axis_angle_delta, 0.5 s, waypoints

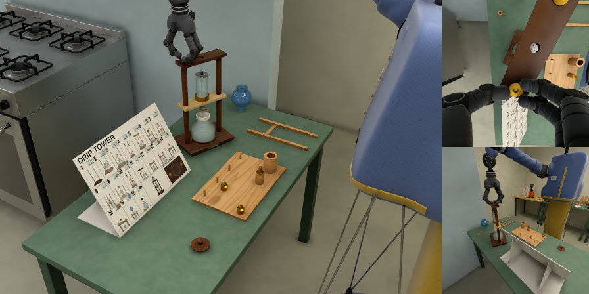R 890 -198 401, -1 -2 -100, -99 10 1, 13, tips 0 -20 158, 15 16 161, -15 16 160. Base. Camera 12 1191 1136, 38 -73 -57, -89 -46 0

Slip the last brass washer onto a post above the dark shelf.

position: 0.0 0.0 -1.2; gripper: 0.0; thumb: 0.0 0.3 -0.1; index: 0.0 -0.3 -0.1; middle: 0.0 -0.1 -0.1
base: 0.0 0.0 0.0
